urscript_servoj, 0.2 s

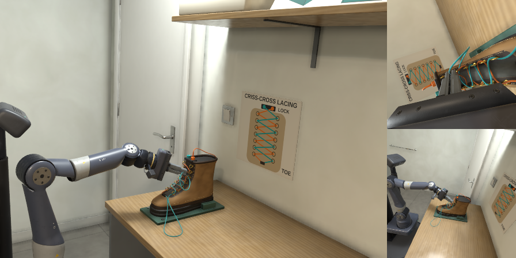R joints -9 -1 86 -50 38 143, 553 -31 174, 89 -34 -32, -30 11 -95, 2. Torso joints 172. Base. Camera -205 -1167 642, 56 80 -21, 83 -56 6
servoj([-0.1495, -0.0234, 1.4928, -0.8664, 0.6616, 2.4969])
rq_move(251)
set_torso([0.172])
set_base([0.000, 0.000, 0.0000])

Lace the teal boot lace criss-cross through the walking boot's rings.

servoj([-0.1493, -0.0238, 1.4926, -0.8651, 0.6627, 2.4952])
rq_move(255)
set_base([0.000, 0.000, -0.0001])
